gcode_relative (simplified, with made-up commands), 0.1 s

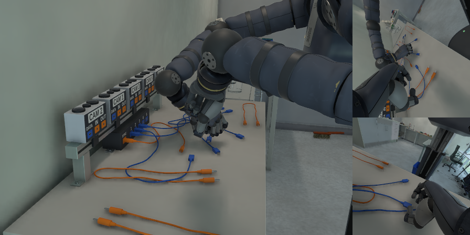R 372 -30 22, -3 -35 -94, -100 -7 6, 12, tips 17 28 106, 17 66 108, 6 44 74, -10 40 66, -21 39 59. L 352 272 137, 34 0 -94, 0 100 0, 12, tips 18 -28 106, 18 -66 108, 6 -44 74, -10 -40 66, -21 -39 60. Base. Camera 236 956 397, 23 -92 -31, -97 -24 1

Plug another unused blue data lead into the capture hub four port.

T1 G91 G1 X0.0 Y-0.1 Z-8.0
T2 G91 G1 X0.0 Y0.0 Z0.0 A0.0 B0.0 C0.0 S11.8
